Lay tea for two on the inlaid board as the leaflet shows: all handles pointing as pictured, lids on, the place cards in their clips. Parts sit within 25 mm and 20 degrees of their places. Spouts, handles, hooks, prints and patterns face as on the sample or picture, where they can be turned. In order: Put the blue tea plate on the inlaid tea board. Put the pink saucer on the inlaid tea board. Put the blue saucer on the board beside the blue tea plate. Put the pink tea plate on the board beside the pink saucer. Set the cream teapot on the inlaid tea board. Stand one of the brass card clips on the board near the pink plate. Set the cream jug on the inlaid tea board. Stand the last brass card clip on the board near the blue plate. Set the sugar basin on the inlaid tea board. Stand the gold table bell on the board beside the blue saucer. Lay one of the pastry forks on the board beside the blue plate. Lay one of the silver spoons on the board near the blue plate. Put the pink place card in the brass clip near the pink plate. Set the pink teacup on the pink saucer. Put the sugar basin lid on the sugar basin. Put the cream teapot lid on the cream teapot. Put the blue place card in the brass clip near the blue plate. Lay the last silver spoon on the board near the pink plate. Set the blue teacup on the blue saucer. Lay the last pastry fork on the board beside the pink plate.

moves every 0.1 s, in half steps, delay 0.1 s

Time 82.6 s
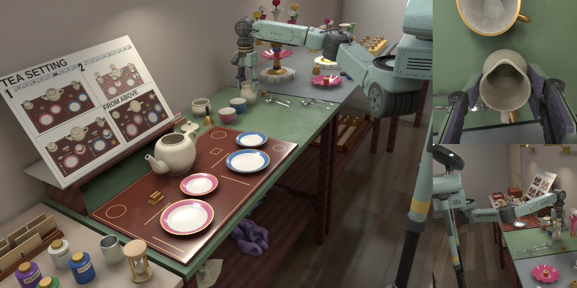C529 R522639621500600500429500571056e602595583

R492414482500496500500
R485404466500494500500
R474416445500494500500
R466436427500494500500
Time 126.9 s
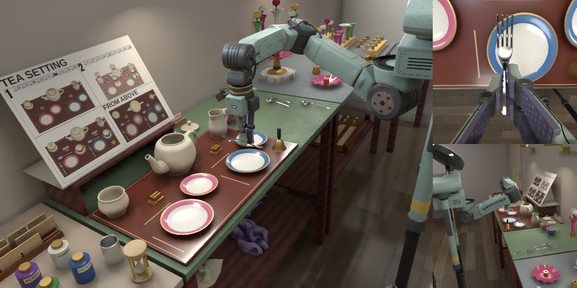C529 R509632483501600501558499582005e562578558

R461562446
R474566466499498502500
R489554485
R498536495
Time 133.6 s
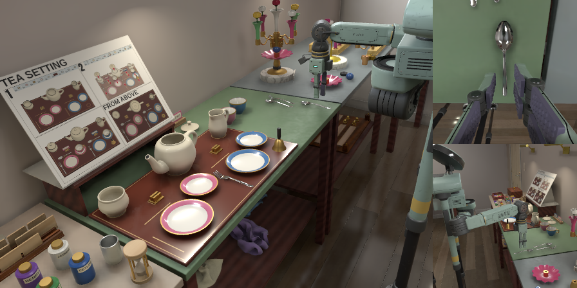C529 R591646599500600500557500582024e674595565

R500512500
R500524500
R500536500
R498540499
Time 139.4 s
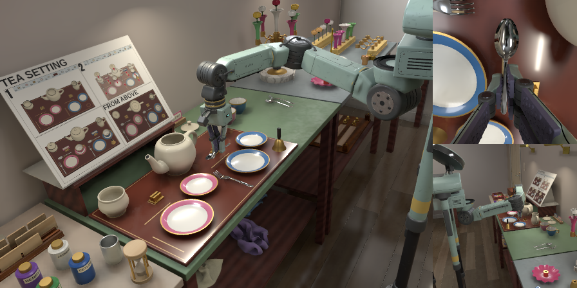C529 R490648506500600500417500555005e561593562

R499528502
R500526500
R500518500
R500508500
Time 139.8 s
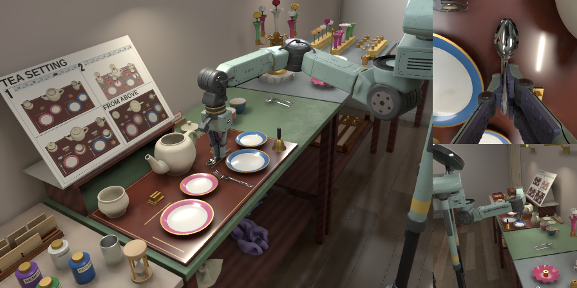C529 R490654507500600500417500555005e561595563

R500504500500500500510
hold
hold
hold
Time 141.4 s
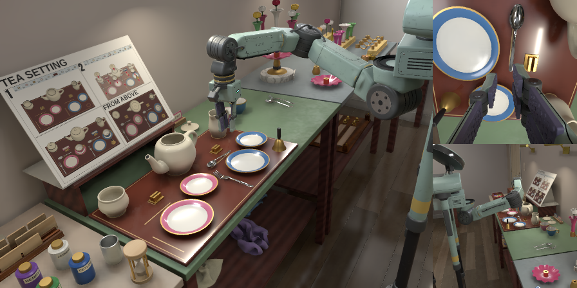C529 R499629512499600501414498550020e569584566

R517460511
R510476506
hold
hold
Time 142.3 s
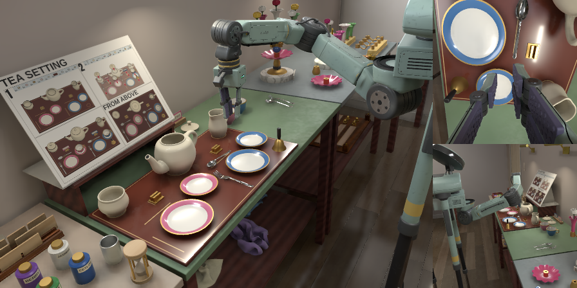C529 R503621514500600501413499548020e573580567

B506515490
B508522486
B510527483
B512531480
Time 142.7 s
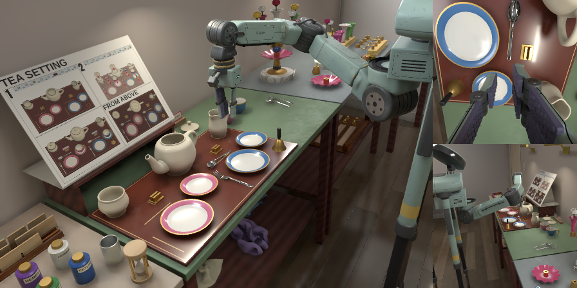C529 R498621514500600501414499551020e571580565

B513535478
B515538475
B516541473
B516541473
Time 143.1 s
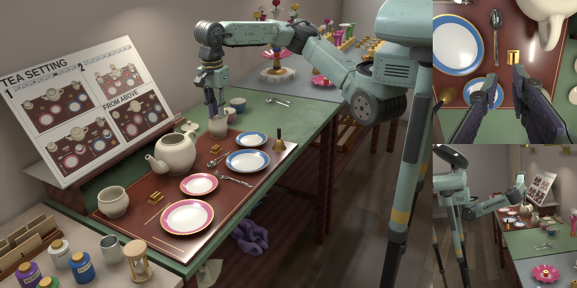C529 R489621516500600501418499557020e565580562

B516541473
B516541473
B515540474
R500500500 B514536477
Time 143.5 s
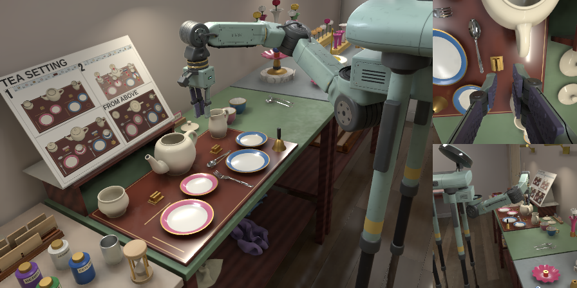C529 R478621519500600501423499564020e558580559

B513532479
B511528481
B509524485
B507518489
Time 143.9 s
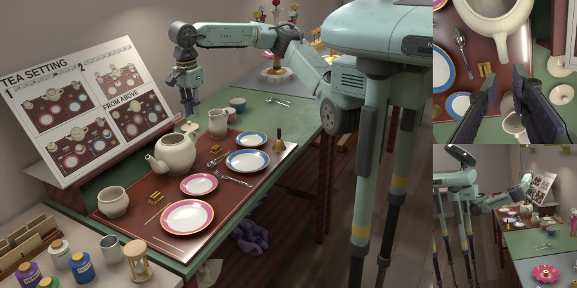C529 R470621521500600501427499568020e552580556

B504512492
hold
R502498501499500502500
hold
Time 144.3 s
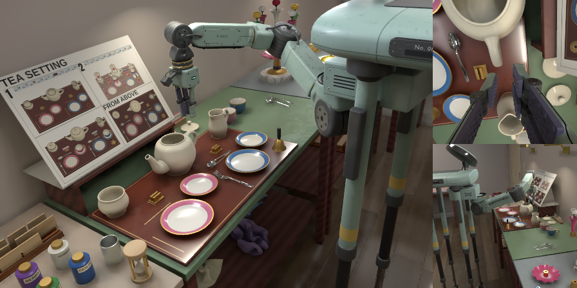C529 R468621522500600501428499570020e549580555

hold
hold
hold
R507500509
R517502522
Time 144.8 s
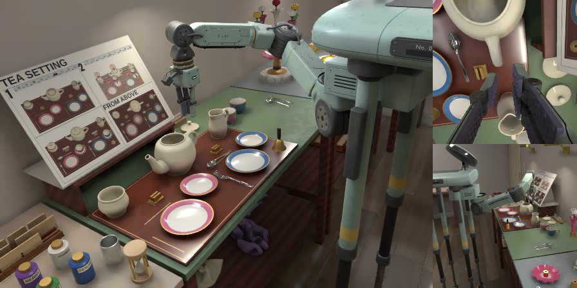C529 R468621522499600501428499569020e550580556

R533506543500498500500
R543508562500496500500
R546510580500494500500
R543512594500494500500
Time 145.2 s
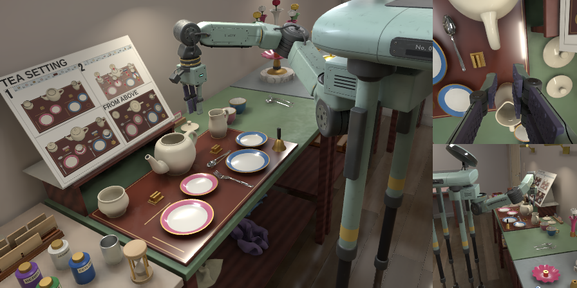C529 R474622531499600501427499568020e558582558

R529516608500494500500
R506518607500494500500
R475520604502494501500
R449518592502494501500
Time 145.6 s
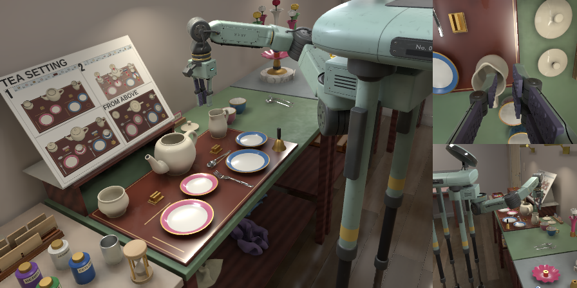C529 R480625552499600500424499565020e568587562

R428518581502492501500
R415520574502492501500
R410522566504494501500
R409526563504494501500
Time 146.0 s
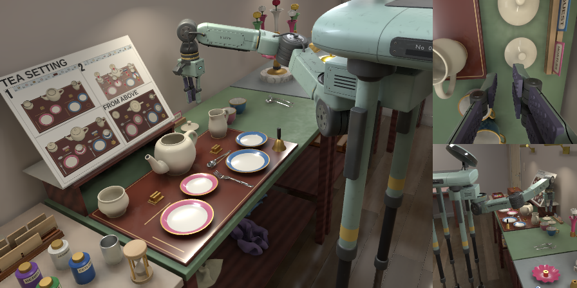C529 R467629570499600500421499561020e555590560

R419532554504494501500
R433538545
R458536526504498501500
R478528513
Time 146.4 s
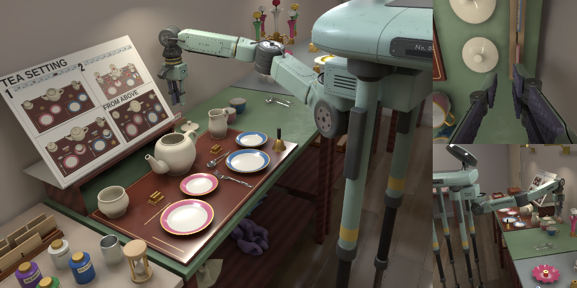C529 R451635582499600500419499558020e536593554

R490514503
hold
hold
hold
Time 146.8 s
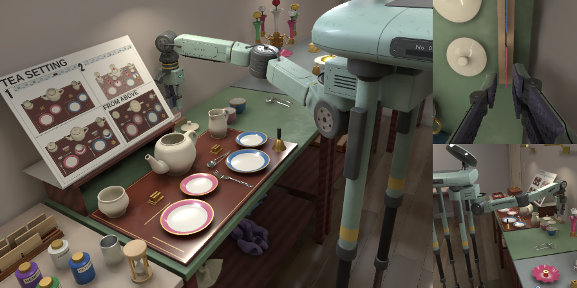C529 R448639584499600501418498558020e533595553

hold
R500500500
R498504499
R496510499
R495520496
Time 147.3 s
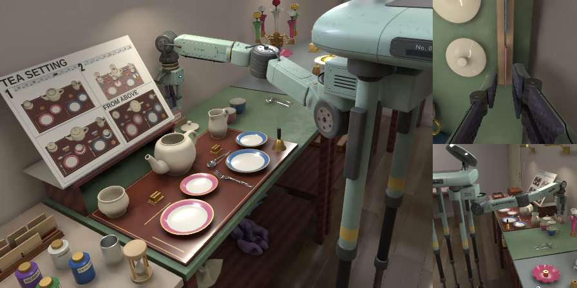C529 R448640584498600502418498558020e533595553

R495530496
R495536496
R496532499
R500526500
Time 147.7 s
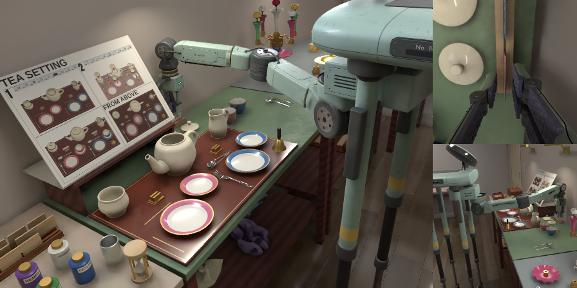C529 R447646583498600502418498558020e533598553

R500520500
R500512500
hold
R500502500
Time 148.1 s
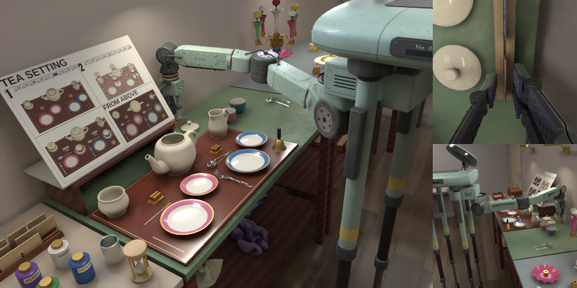C529 R447650583498600502418498558020e533600554

R500500500497500501480
hold
R500500500500500500500
hold
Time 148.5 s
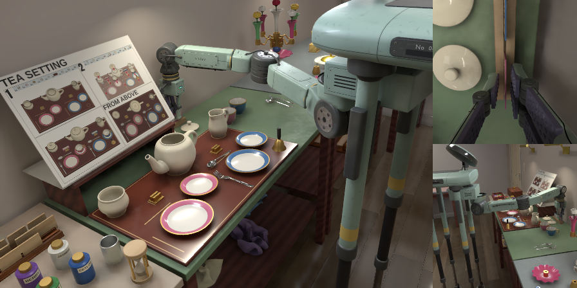C529 R447650583498600501418498558011e533600554

hold
hold
hold
hold
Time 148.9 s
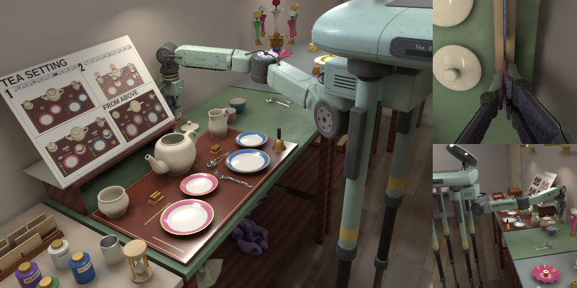C529 R447650583498600501418498558001e533600554

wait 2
R500488500
R500474500
R501452498
R505434498
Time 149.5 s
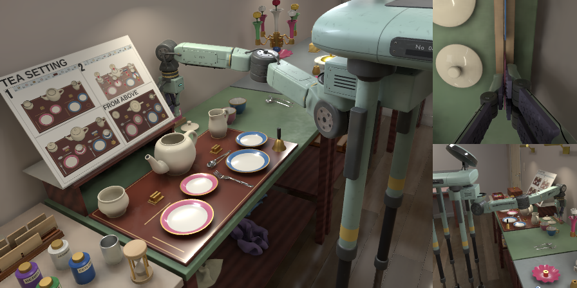C529 R447646583498600501418498558001e533599554

R520416488
R533408476
R553418463
R568436451
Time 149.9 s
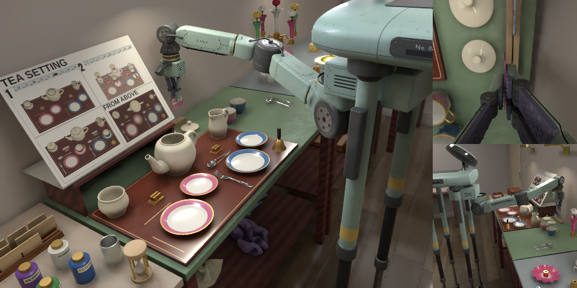C529 R452628579498600502418497558001e536591554

R582456444
R589470438
R587482431e586496521
R578486425
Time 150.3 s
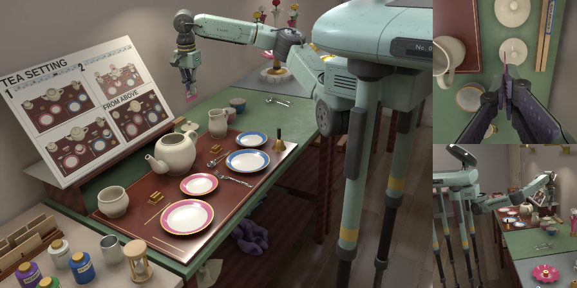C529 R469620567497600502418496558001e555585559

R562488412497500497500
R544486399
R520486392
R502484389496500499500
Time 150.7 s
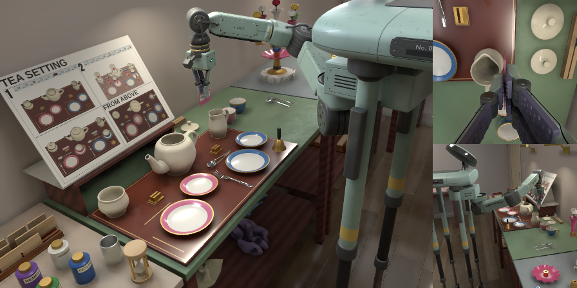C529 R480617548498600502418497558001e567583560

R486484387
R474484389
R467484393
R461484395
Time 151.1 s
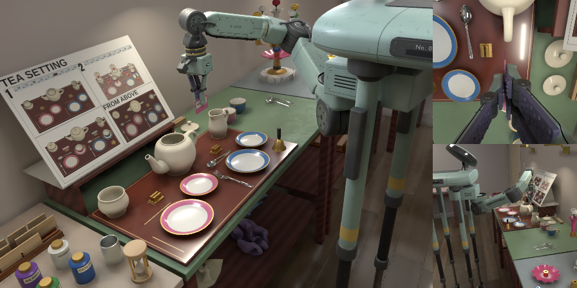C529 R477613525499600501418498558001e560578557

R456484399498500499500
R453486400
R451488399
R450490403
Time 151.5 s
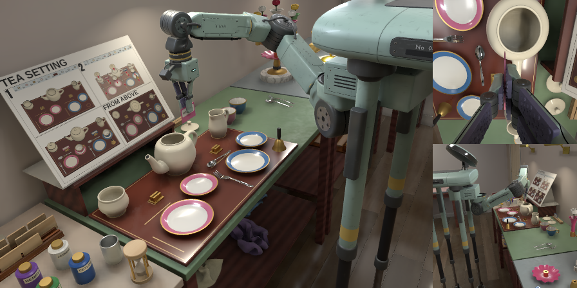C529 R468610503500600501418499558001e544572550

R448494402
R448502402497498501500e415508448
R448512402e411526448
R450524408e420524445
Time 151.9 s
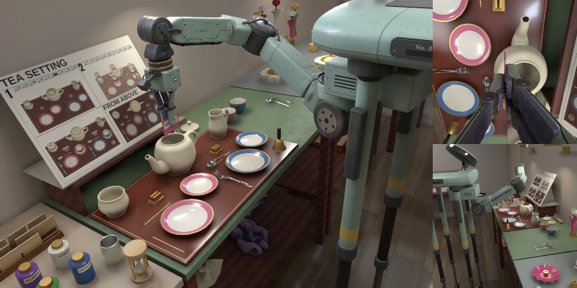C529 R457609483500600500418500557001e527570539

R452540408e428518442
R457556417
R464576432
R472588451
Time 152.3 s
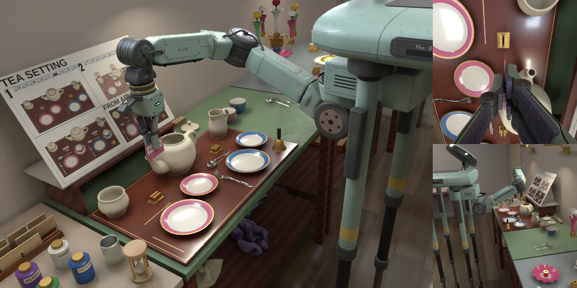C529 R447619464500600500418500557001e512575527

R482592469500500500500
R491584484
R496562494
R499536497
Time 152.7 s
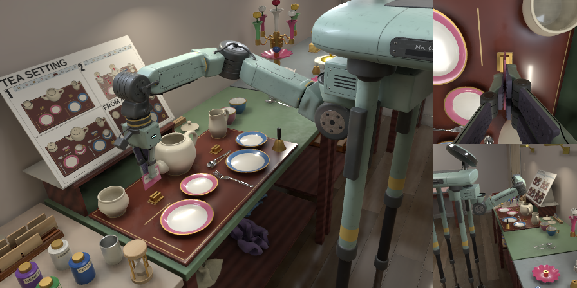C529 R444637458500600500418500557001e505583524

R500516500
R502506501
hold
hold
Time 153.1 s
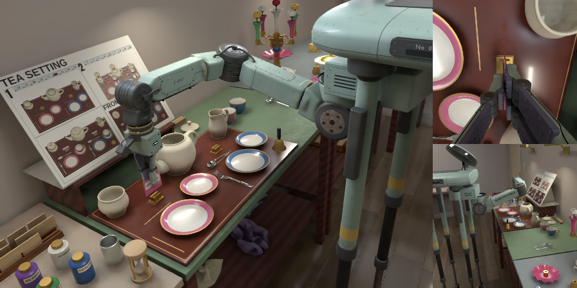C529 R444640458500600500418500557001e505585524

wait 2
R500506500
R500516500
R500528500500502500500
R500532500
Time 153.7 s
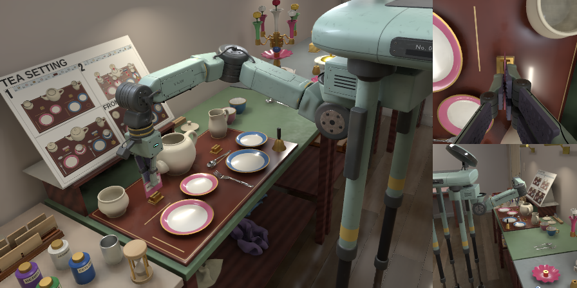C529 R444643458500600500418500557001e505585524

R500530500
R500524500
R500522500
R500520500
